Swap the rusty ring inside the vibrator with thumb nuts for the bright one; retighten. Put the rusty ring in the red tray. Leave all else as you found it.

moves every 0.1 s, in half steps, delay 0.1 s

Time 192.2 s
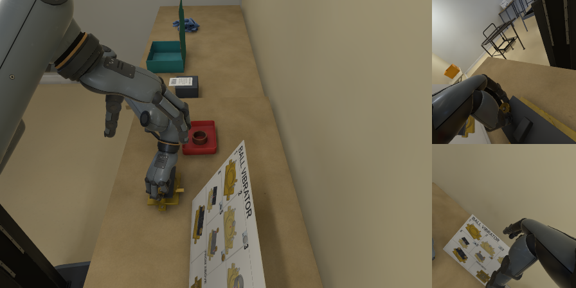C543 R471577344500600500599500513096t517487622i529606623m506607625r482607621e426568263 L456680395501600500551500586019t518472623i525436624m506436623r487458557e406612469

L495502490500590502500
L495502490500564502500t500490497i500502499m500502499
L493504491500534502500t499499500i500501500m500499500
L493504491500496502500t499501500i500499500
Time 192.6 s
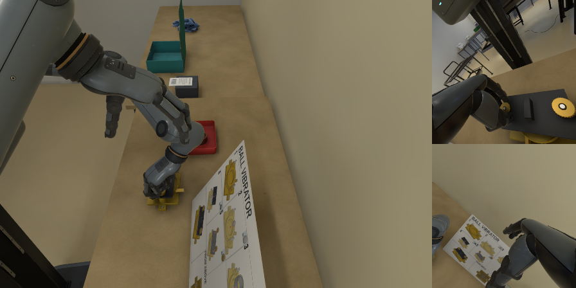C543 R471577344500600500599500513096t517487622i529606623m506607625r482607621e426568263 L455680395501600499585500552021t519474624i525436623m506437623r487458557e414611459

L495502490500458502500t499500500i500498501m500497501
L495500494500428500500t499499499i500497500m500497500
L496500496500406500500t500499499i500496500m500496500e442502563
L496500498500394502500t501499499
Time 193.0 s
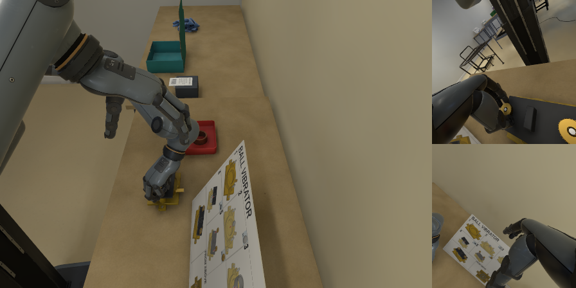C543 R471577343500600501599500513096t517487622i529606623m506607625r482607621e426568263 L456680394501600500550499586029t516479624i525434624m506433623r487458557e406612468

L496500498500390502500
L498500498498390500500
L498498496498394498500t501499500e415536531
L500496496498398498500m500499500r500500501
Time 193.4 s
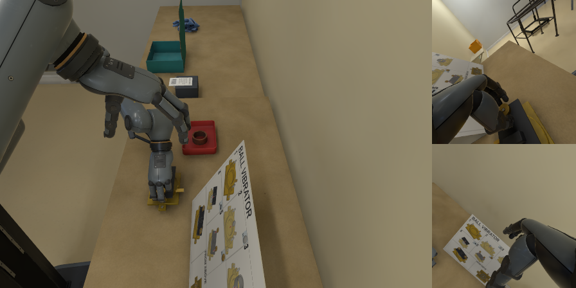C543 R470577344500600501599500513096t517487622i529606623m506607625r482607621e426568263 L455680394500600501472499596029t518477623i525432624m506432623r487458557e389615479

L502496498498396498500t499501500i500498500m500498501r500501504e418576489
L502496498498394498500r500501505
L502496500498390498500m500498501r500501505
L504496502500386498500i500498501r500501505
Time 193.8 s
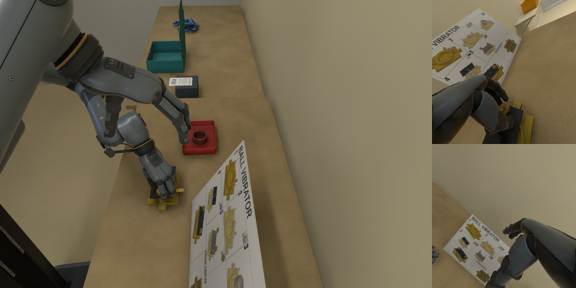C543 R470577344500600500599500513096t517487622i529606623m506607625r482607621e426568263 L455680394499600500412499548032t517478623i526430624m506430624r487459562e374633472

L502498502500386500500r500501504
L502498502500390500500t500497501i500501501m500502501r500500504
L502498500502404500500t500496500i500505500m500504500r500500502e506552403
L500500500502426500500t500496500i499506500m500505500
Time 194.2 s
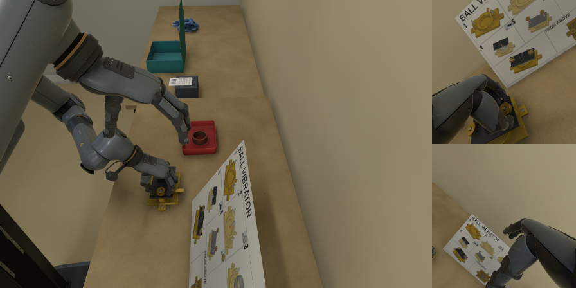C543 R470577344500600500599500513096t517487622i529606623m506607625r482607621e426568263 L455680394500600499404499472029t517476624i526430625m506431625r487460567e370649451

L500500500502458500500t500495500i499506500m500505500
Li500504500m500505500
Lt500497500i500501500m500499500
L498500500500498500500i500504499m500502499
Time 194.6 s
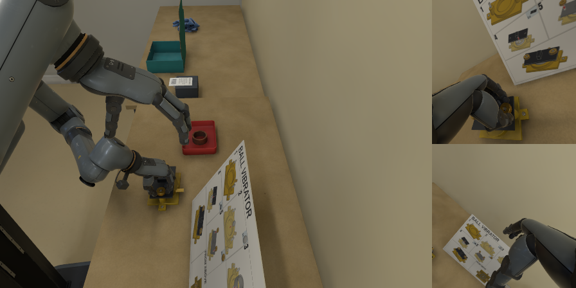C543 R471577344500600500599500513096t517487622i529606623m506607625r482607621e426568263 L455680394500600500411500455023t517473624i525434625m506434625r487460567e371651446

Lt500491498i499507498m500506498r500500498
L498500500t501485495i499510497m500510496r500500497
L498500500500508500500t501484495i499510497
L498500500500534500500t501484495i499510497r500500497
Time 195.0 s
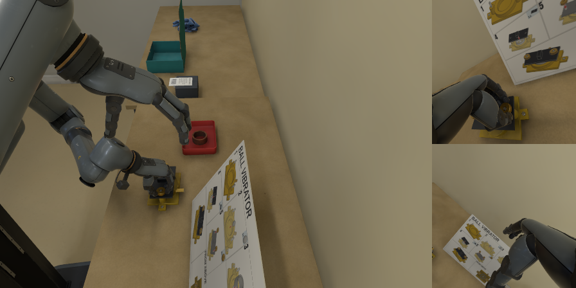C543 R471577344500600501599500513096t517487622i529606623m506607625r482607621e426568263 L455680393500600500408500460020t517471623i525435625m506434624r487460564e371651446

L498500500500564498500i499510497r500500497e494472571
L498500500500590498500
L500500498500604500500r500500497
L500500498500610500500e522418596
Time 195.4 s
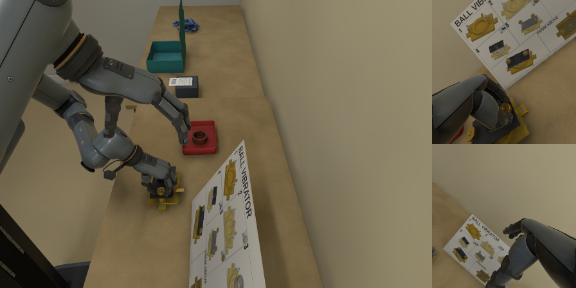C543 R470577344500600500599500513096t517487622i529606623m506607625r482607621e426568263 L455680394500600500401499517019t517471623i525436624m506435624r487460561e370642464

L498500496500612498500
L498502496498608498500r500499497
L500502496498602500500
L500502498500600502500i500505498
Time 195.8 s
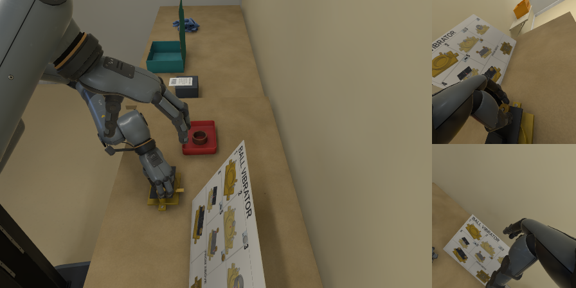C543 R470577344500600500599500513096t517487622i529606623m506607625r482607621e426568263 L454680394500600501452499588018t517472623i525439624m506435624r487459557e382621479

L500502498500600502500e578442496
L502502498498604502500t502483495i500504499r500499499
L502502496498610502500
L501502494498612500500
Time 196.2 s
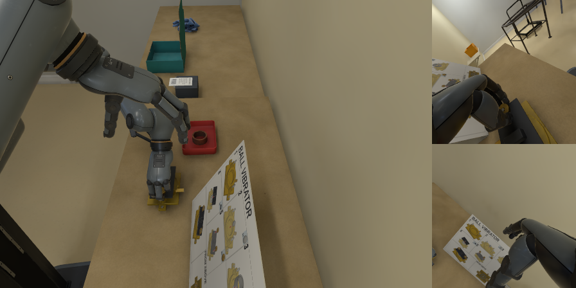C543 R470577344500600500599500513096t517487622i529606623m506607625r482607621e426568263 L455680395501600501528499596018t519472623i525439624m506436623r487458557e399612475

L501502492498610502500
L501502492498600502500
L499502490500584502500t498484495i500504499m500505499r500499500
L499502490500556500500t499493498i500502499m500502499
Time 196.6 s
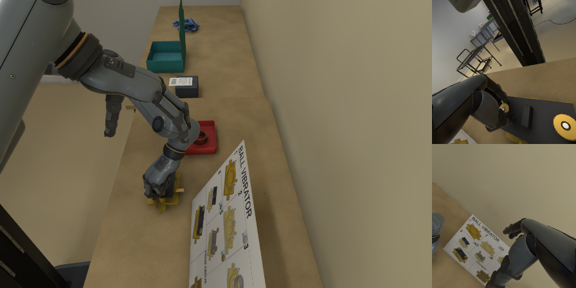C543 R470577344500600500599500513096t517487622i529606623m506607625r482607621e426568263 L455680395501600500580500561018t520473623i525439624m506437623r486458556e412612461

Lt499500500i500500499m500499500r500501500
L499502488500484500500t499501500i500499500r500501500
L499502490500450502500t499501500i500498500m500497500
L497500494500420502500t499500499i500498500m500497500e455504551
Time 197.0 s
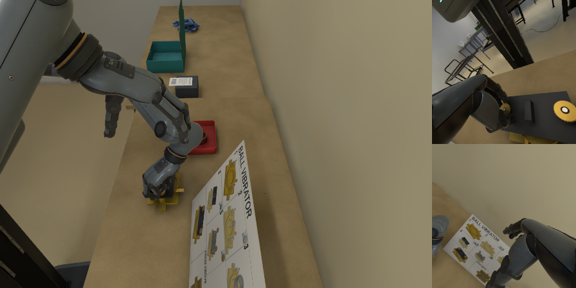C543 R471577344500600500599500513096t517487622i529606623m506607625r482607621e426568263 L455680394500600500569500573025t520478624i525437624m506435623r487458556e411613462

L498500496500400500500t499501499i500496500m500495500
L498500498498392500500
L498498498498388500500
R498498502 L498498500498392500500t501499500e421512547
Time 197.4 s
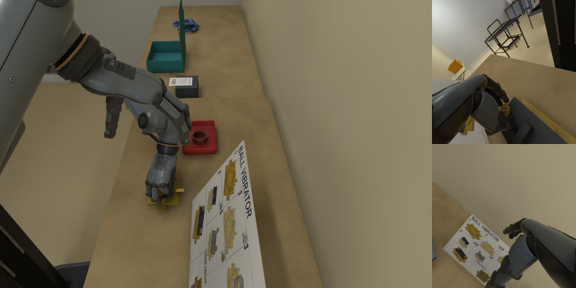C543 R470577344500600501599500513096t517487622i529606623m506607625r482607621e426568263 L455680394500600501505499600030t519479623i525434624m506431623r487458556e397613476

R500500500 L500498498498396498500e416538527
L502496498498398498500t499499501i500497501m500499501r500501504
R500500498 L502494498498396498500i500496501m500498501r500501505e421580480
L504496498500392498500t498500500i500496501r500501505
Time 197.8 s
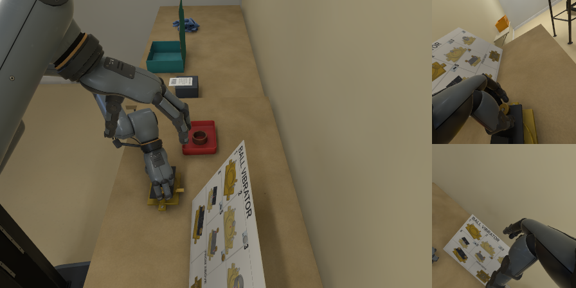C543 R470577344500600500599500513096t517487622i529606623m506607625r482607621e426568263 L455680394499600500434499575031t519478624i525431624m506430624r487459559e379625478

L504496500500388498500r500501506
L502496502500388498500t499500500i500498500r500500505
L502498504500388500500t499500500i500499500r500500504
L502500502502394500500t499495500i499506500m500504501r500500502
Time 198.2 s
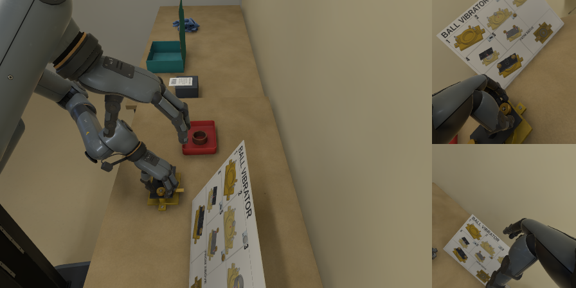C543 R470577344500600500599500513096t517487622i529606623m506607625r482607621e426568263 L455680394499600499400499502033t517478624i526429625m506429624r487460566e369645460

L502500500502408500500i499505500e510546406
L500498500502434500500t500495500i499506500m500504500
L500498500502468500500t500496500i500504500m500505500
Lt500497500i500501499m500501499
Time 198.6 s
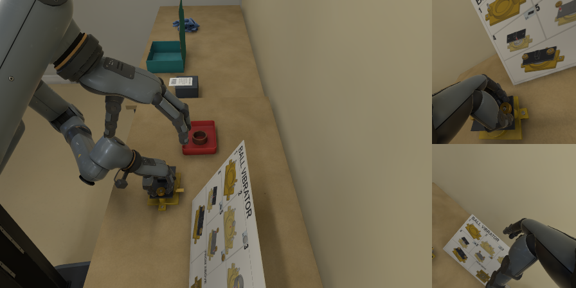C543 R471577344500600500599500513096t517487622i529606623m506607625r482607621e426568263 L455680393500600499411500455023t517473623i525434625m506433625r487460566e370651446

Lt500499499i500502499m500502499
Lt501493498i500505498m500504498r500500499
L498500500502512500500t502485496i499510498m500508497r500500497
L500500500502538500500t502479494i499513497m500511496
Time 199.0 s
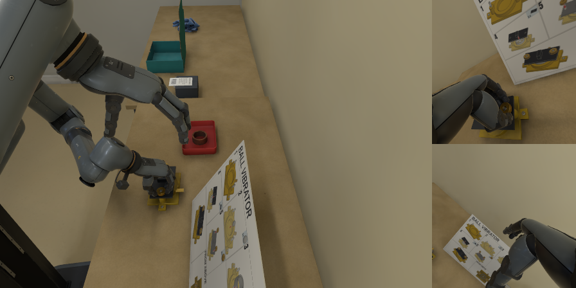C543 R470577344500600501599500513096t517487622i529606623m506607625r482607621e426568263 L455680393500600500408500461020t517471623i525435625m506434624r487460565e371651446

L500498500500566498500t502479493r500500497
L500498500498586498500t502479493i499513496m500511496r500500497e496452591
L500500498500582500500t502478493i499512496
L500498498500560500500r500500497
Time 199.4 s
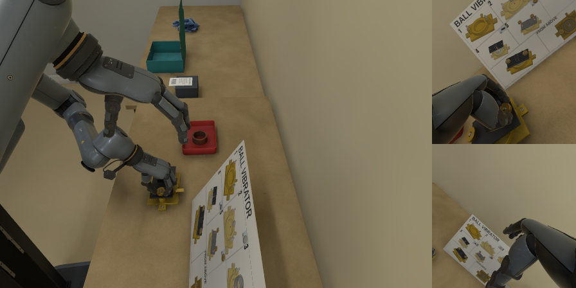C543 R470577344500600500599500513096t517487622i529606623m506607625r482607621e426568263 L455680394500600501401500513019t517471623i525436625m506435624r487460562e370642463

L500498498498540498500m500510496r500500497
L500500498498532498500
L500500498500532500500
L500500498500534500500r500499498
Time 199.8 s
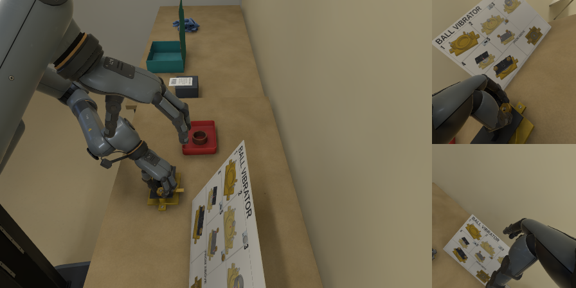C543 R470577344500600500599500513096t517487622i529606623m506607625r482607621e426568263 L455680394500600500408500540019t516471623i525437624m506435624r487460559e371636470

L500500496500546500500
L499502494500572500500
L497502494500592500500r500499499
L497504494500600502500
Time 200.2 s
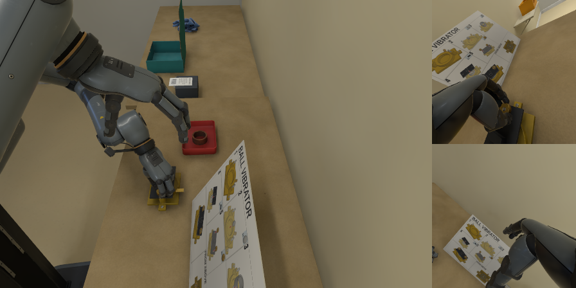C543 R470577344500600500599500513096t517487622i529606623m506607625r482607621e426568263 L455680394501600501439500579019t515472623i525438624m506436624r487459557e380623478

L497506494500600502500
L497504494498600502500e572462482
L497504494498600502500t504477492i499509497m500508497r500499500
L497504494500600502500
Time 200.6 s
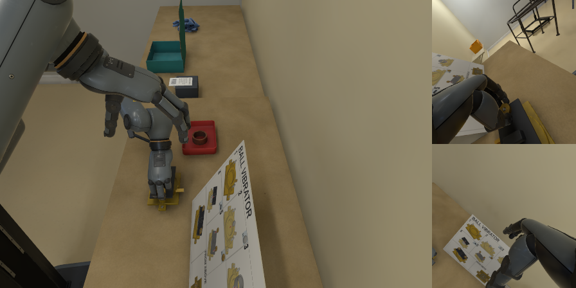C543 R470577344500600500599500513096t517487622i529606623m506607625r482607621e426568263 L455680395501600500509500600019t517473623i525438624m506437623r487458556e397613476

L497504492500602502500
L495504492500600502500
L495504492500594502500t499476492m500505498
L495504494500582502500
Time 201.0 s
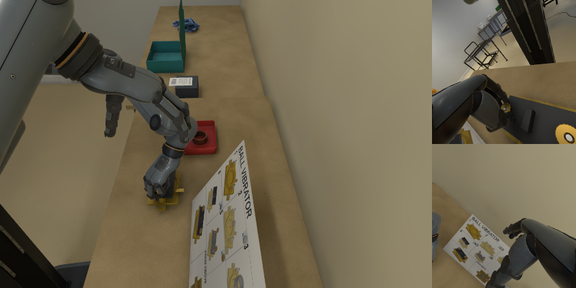C543 R471577344500600500599500513096t517487622i529606623m506607625r482607621e426568263 L455680395501600500578500563018t523473623i525438624m506439623r486457557e411612463

L500498498500464500500t495476492m500503499
hold
Lt495477492m500506498
Lm500510496
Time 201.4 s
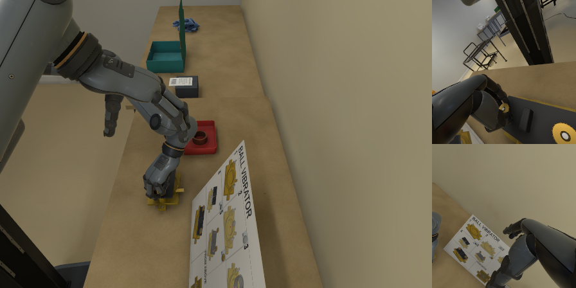C543 R470577345500600500599500513096t517487622i529606623m506607625r482607621e426568263 L455680395501600499561500579018t517471623i525438624m506435624r486457557e407613466

hold
L502500496
L502500496
hold
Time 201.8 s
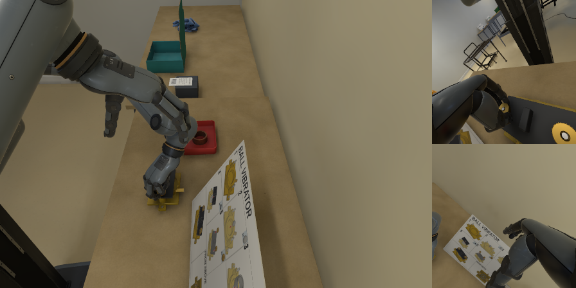C543 R470577344500600500599500513096t517487622i529606623m506607625r482607621e426568263 L455680395501600499561500579018t517472623i525438624m506435624r486457557e407613467

hold
L503498492t500486496i500505498m500506498
L503498490t500498500i500501500m500501500
Lt500501500i500499500m500499500
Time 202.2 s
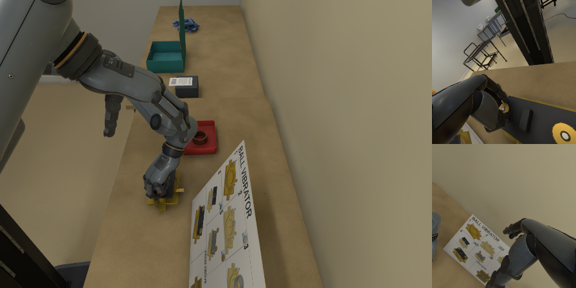C543 R470577344500600500599500513096t517487622i529606623m506607625r482607621e426568263 L455680395501600499562500579021t518474623i525437624m506436624r486457557e407613466

Lt499501500i500498500m500498500
Lt499500499i500498500m500497500
L502496496t499500499i500498500m500497500
R500500500 L500478500502496500500t499504499i501492500m500494500r500501503
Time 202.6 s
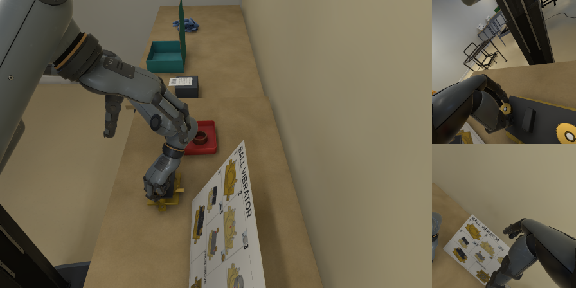C543 R471577344500600500599500513096t517487622i529606623m506607625r482607621e426568263 L456679394501600499562500579026t518477623i525435624m506433624r486457557e408613466

L498458500502490500500t499504500r500501505
L496442502500484500500m500496500r500501505
L498434502500482502500i500496501m500497501r500501506
L498430502502482502500t500506500i501492500m500492500r500501505
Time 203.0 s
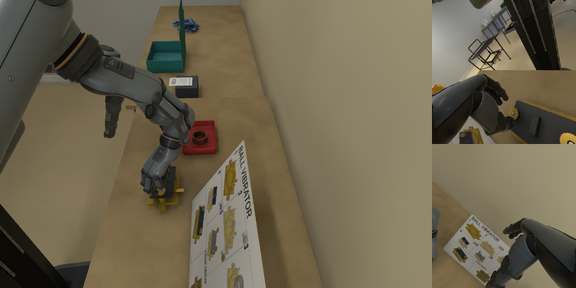C543 R470577344500600501599500513096t517487622i529606623m506607625r482607621e426568263 L455667394501600500553500585037t517481623i526428624m506428624r487459562e406609470

R500500502 L498430504500480502500t500511500i501488500m500487500r500501504e491466525
L491434513500472502500m500489500
L481440526500462502500i501494500
R498500500 L467458544500452500500r500500501
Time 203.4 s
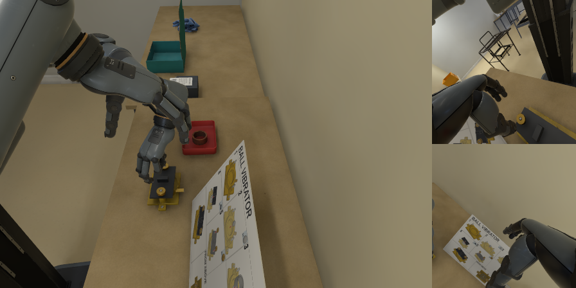C543 R471577344500600501599500513096t517487622i529606623m506607625r482607621e426568263 L453653397500600501533499594059t517491623i527416624m506415625r487460566e400602478

L456478559500446500500
R498498500 L451492564500444500500
L454498559498448500500
R500500498 L465500546500460500500e417444531
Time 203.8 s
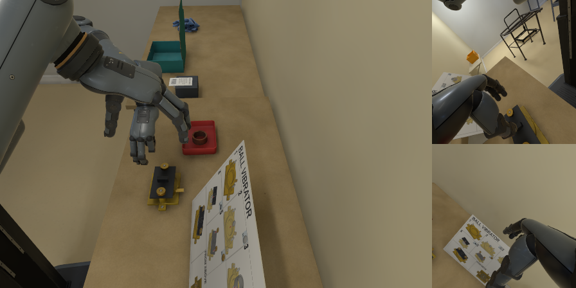C543 R470577344500600501599500513096t517487622i529606623m506607625r482607621e426568263 L443649410501600500492500600060t516492623i527416624m506415625r487460567e378591491

L475502531500474502500e447454516
L488502515500486502500e473474507
Le494490501
hold
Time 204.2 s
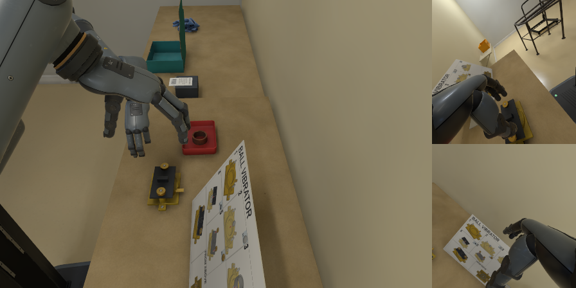C543 R470577344500600501599500513096t517487622i529606623m506607625r482607621e426568263 L440649414500600501479499598060t517492623i527416624m506415625r487460567e370584493

hold
hold
hold
hold
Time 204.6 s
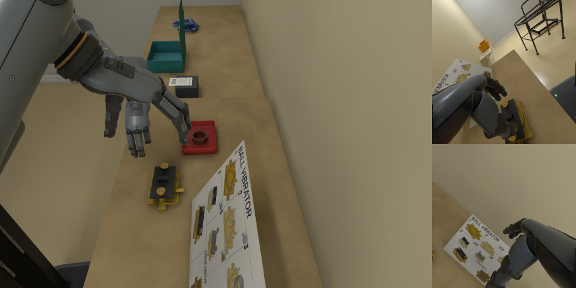C543 R470577344500600500599500513096t517487622i529606623m506607625r482607621e426568263 L440649415500600501480499598060t517492623i527416624m506415625r487460567e371584493

hold
hold
hold
hold
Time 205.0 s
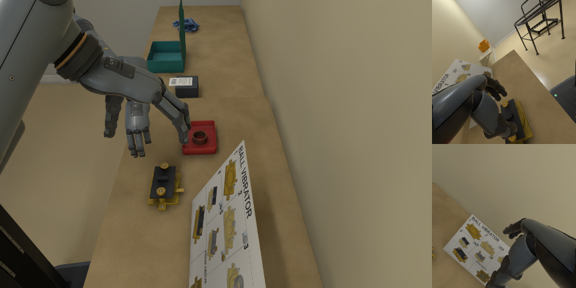C543 R470577344500600500599500513096t517487622i529606623m506607625r482607621e426568263 L440650415500600501480499598060t517492623i527416624m506415625r487460567e371584493

done
